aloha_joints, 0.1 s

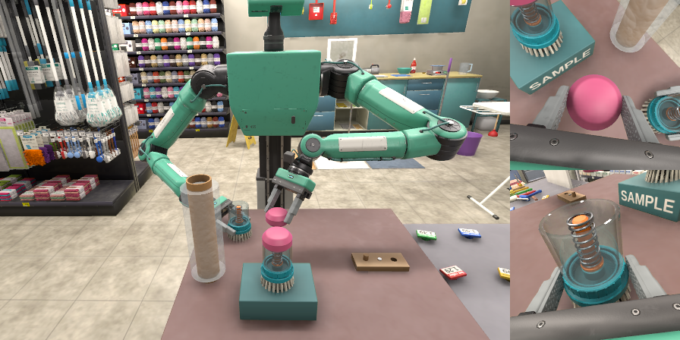R joints -8 45 -34 118 -90 22 -64, 410 -103 36, 43 85 -29, 89 -46 -1, 75. L joints 65 38 -89 125 -144 62 52, 508 23 139, 47 -44 -77, -68 -73 0, 65. Torso joints 876. Camera 1229 33 573, -92 -9 -38, -9 100 -3
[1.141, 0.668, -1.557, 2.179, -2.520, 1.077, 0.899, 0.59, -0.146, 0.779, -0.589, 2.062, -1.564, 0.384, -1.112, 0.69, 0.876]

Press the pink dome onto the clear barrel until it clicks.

[1.171, 0.570, -1.571, 2.218, -2.486, 1.115, 0.874, 0.50, -0.146, 0.780, -0.588, 2.063, -1.563, 0.384, -1.112, 0.64, 0.875]
